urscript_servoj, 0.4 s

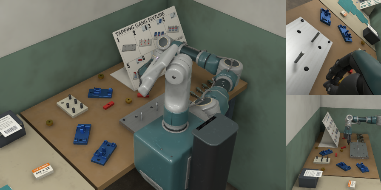R joints 69 69 -66 81 122 -84 -81, 503 -322 80, 2 7 -100, 0 100 7, 3, tips 15 39 124, 24 58 125, 6 55 125, -10 43 56, -22 42 51. Torso joints 599. Base. Camera -507 644 1159, 57 -53 -62, -68 -73 0
servoj([1.2033, 1.2028, -1.1544, 1.4204, 2.1288, -1.4678, -1.4114])
rq_move(248)
set_thumb([0.015, 0.039, 0.124])
set_index([0.024, 0.058, 0.125])
set_middle([0.006, 0.055, 0.125])
set_ring([-0.010, 0.043, 0.056])
set_little([-0.022, 0.042, 0.051])
set_torso([0.599])
set_base([0.000, 0.000, 0.0000])

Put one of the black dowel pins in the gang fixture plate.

servoj([1.1519, 1.2885, -1.1351, 1.3478, 2.1609, -1.6950, -1.7300])
rq_move(255)
set_thumb([0.015, 0.047, 0.121])
set_index([0.023, 0.052, 0.123])
set_middle([0.006, 0.052, 0.123])
set_ring([-0.011, 0.042, 0.056])
